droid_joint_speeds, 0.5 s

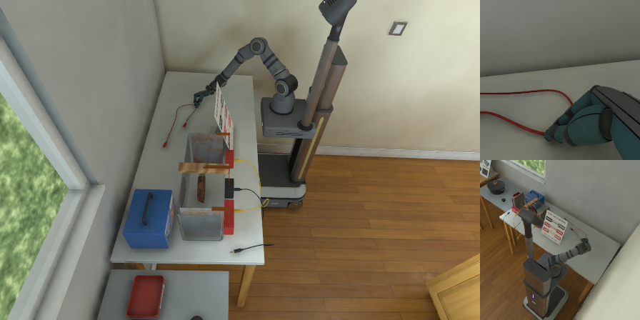R joints 43 48 28 104 -85 -32 98, 575 -4 829, 19 79 -59, 97 -24 -1, 0, tips 15 37 105, 14 43 105, 5 38 53. Torso joints 492. Base. Camera 390 1335 1906, -5 -65 -76, -100 1 7

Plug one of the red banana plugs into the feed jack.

[0.38, -0.34, -0.08, 0.57, -0.08, -0.25, -0.25, 0.99, 0.000, 0.000, 0.000, 0.000, 0.000, 0.000, 0.000, 0.000, 0.000, 0.000, 0.000, 0.000, 0.000]
